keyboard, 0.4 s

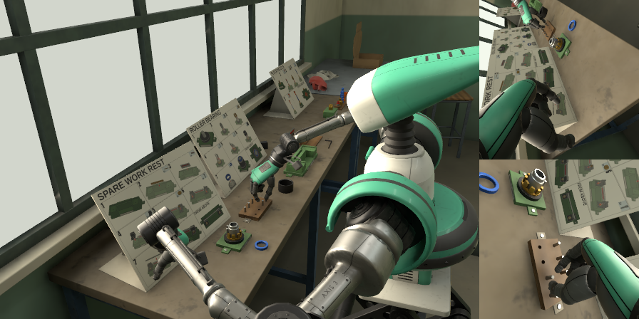R 56 736 1255, -1 99 13, -94 4 -34, 7, tips 15 31 124, 15 63 126, 7 43 74, -10 40 66, -22 39 59. L -196 634 773, -40 91 12, -41 -6 -91, 39, tips 15 -10 125, 15 -83 126, 6 -44 74, -10 -40 66, -22 -39 59. Base. Camera 782, -1 42 91, 100 3 0

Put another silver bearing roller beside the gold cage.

R> d1 f7 x4 index 0 -3 0 middle -1 0 0 ring -1 0 0 little 1 0 0 L> x1
